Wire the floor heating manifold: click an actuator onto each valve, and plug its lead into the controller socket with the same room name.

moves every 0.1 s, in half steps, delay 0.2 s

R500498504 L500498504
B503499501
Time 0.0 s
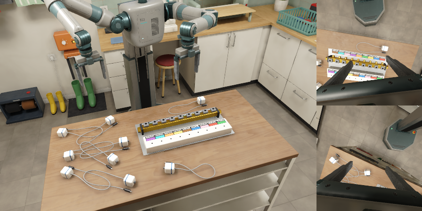C539 R393685542500600500584500554128e345571596 L531679538500600500584500554128e572623613

B511496503
R502498500 B521492507
B531488510
B540485512
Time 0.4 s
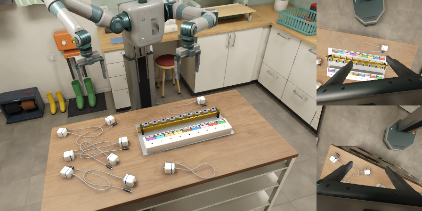C539 R394685540500600500584500554128e346571593 L532678537500600500584500554128e572623611

B547483514
L502498502 B550482516
B551481516
B550482516
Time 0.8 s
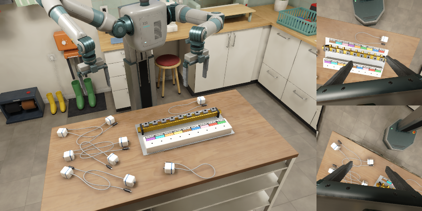C539 R405685517500600500582500558128e353571571 L543680519500600501582500558128e578623598

B546483515
B541485513
B533487511
B524491508
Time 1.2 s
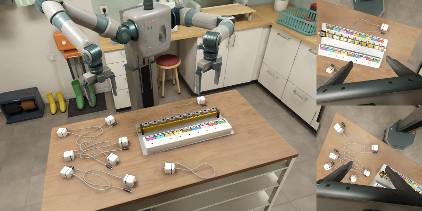C539 R419685493500600500579500561128e364571545 L556680501500600501579500561128e589623582

B514495505
hold
hold
hold
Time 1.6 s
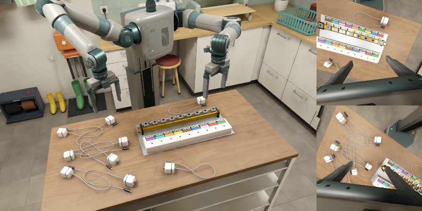C539 R425685482500600501578500563128e370570531 L562679494500600501578500563128e594622574

hold
hold
hold
hold
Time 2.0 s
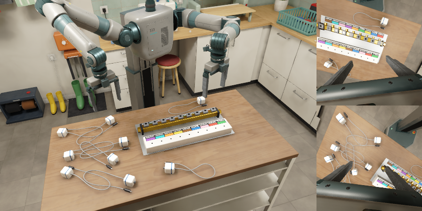C539 R424685483500600500578500563128e370570531 L562679495500600500578500563128e594623574

hold
L497506516500494498460
L494518526500488494460
L491538547501476486460
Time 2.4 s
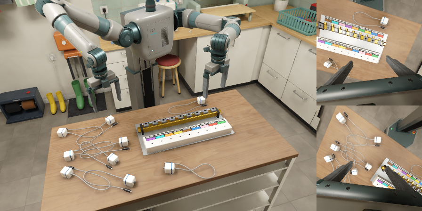C539 R425685483500600500578500563128e371570531 L562679495500600500577500563128e594623573

L487554569501464480469
L484572591502454474500
L481582603500446470500
L478586609496444468500e502520500
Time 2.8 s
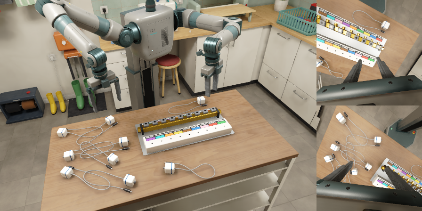C539 R425685483500600500578500563128e370571531 L560687503509600502565493575057e597625575

L478588611494442468500e492506493
L480588611492444467500
L478588611488444467500e473510478
L478588611486446465500e458514467
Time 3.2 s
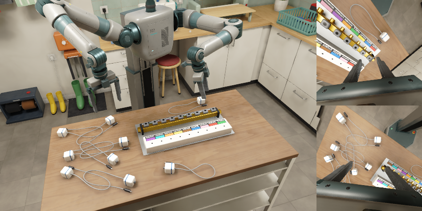C539 R425685483500600500578500563128e370571531 L556703522529596506533485593057e600628577

L478586609484446465500e447506460
L481580601482450467500e441510458
L484570589484458471500e444526462
L487552567487468479500
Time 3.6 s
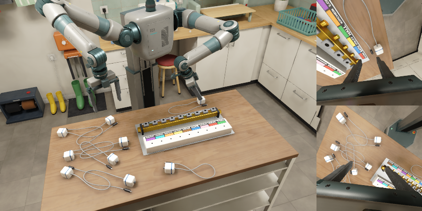C539 R425685483500600500578500563128e371570531 L553719542547588510497491600057e594629572

L493534548491480485500
L496518526494488494500
hold
hold
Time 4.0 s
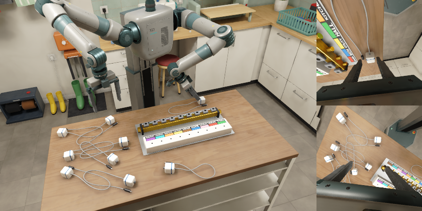C539 R424685483500600500578500563128e371570530 L551728553556582512479500598057e586634567

L500498502500500500500
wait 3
L500498504
hold
L500498506
L502498504
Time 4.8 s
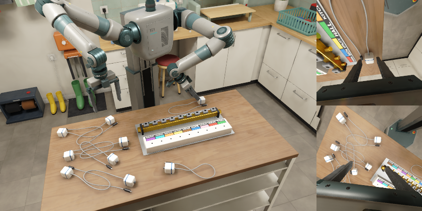C539 R425685483500600500578500563128e371570530 L550729554556582513477501597057e585635567

hold
hold
hold
L508510505
L516522505
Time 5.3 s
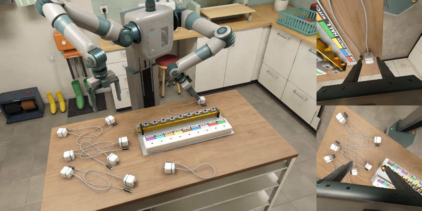C539 R425685483500600500578500563128e371570530 L551729554556582513477501597057e586635567

L526536508
L530542508
L530542508
L524534506500502500500
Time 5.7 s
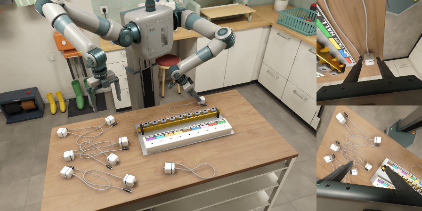C539 R424685483500600500578500563128e371570530 L554733554556582513477501597057e587637568

L514520505
hold
hold
L500500502
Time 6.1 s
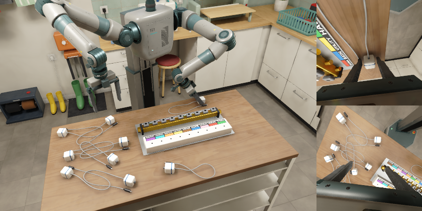C539 R425685483500600500578500563128e371570530 L557739555556582513478500598057e589641570

L502500502500500500460
L502500502500500500460
L500498504500500500460
L500498504500500500490
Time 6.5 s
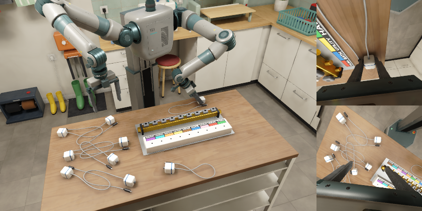C539 R424685483500600500578500563128e371570530 L557739555556582512478500598040e589641570

L500498502500500500490
L500498502500500500490
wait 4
L500484502
L502468500498500504500
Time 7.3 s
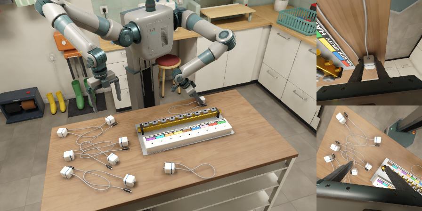C539 R425685483500600500578500563128e371570530 L557739555556582513478500598039e589641570

L505442488495498518500
L510428475490498535500
L517430457486498555500
L522444445481500571500
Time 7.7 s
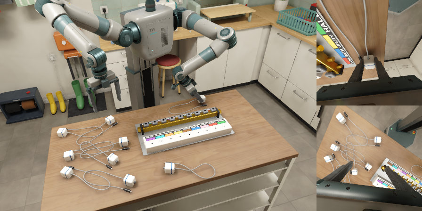C539 R424685483500600500578500563128e371570530 L558734554553584512478500598039e592637571

L524454436479500579500
L523456431476500581500
L523458431476498581500
L523460433476498581500
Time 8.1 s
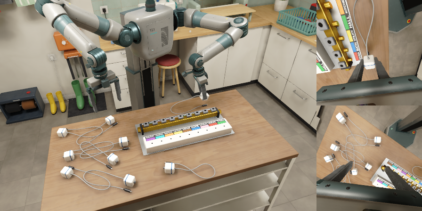C539 R425685483500600500578500563128e371570530 L561723545516599503477501597039e615631592

L523460433476498581500
L525462434476498581500
L525464434479498579500
L524470438479498577500
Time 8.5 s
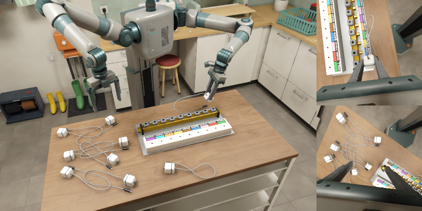C539 R424685483500600500578500563128e370570530 L564716532467594490476501597039e628641613

L518490449482498563500
L512516465487498547500
L503532480492498526500
L500536494
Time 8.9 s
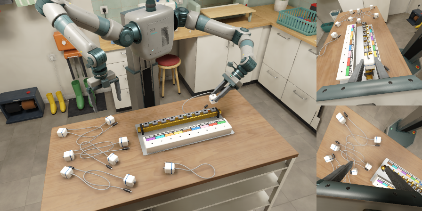C539 R425685483500600500578500563128e370570530 L569711521428567480474501597039e627659619

hold
L500510504500500500500
L500502504
hold
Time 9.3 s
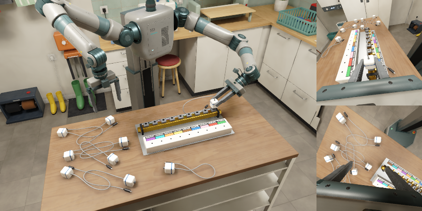C539 R425685483500600500578500563128e370570530 L569716518421557477473501596039e624668619

hold
L498502504
L498504504
L498508502
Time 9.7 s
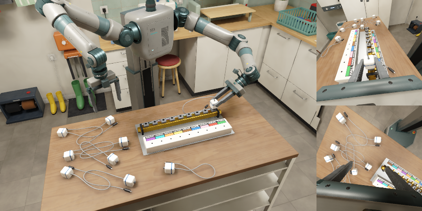C539 R425685483500600500578500563128e370570530 L569717518421557478473501596039e624668618

L498510502
L498516504
L498520506
L498528506
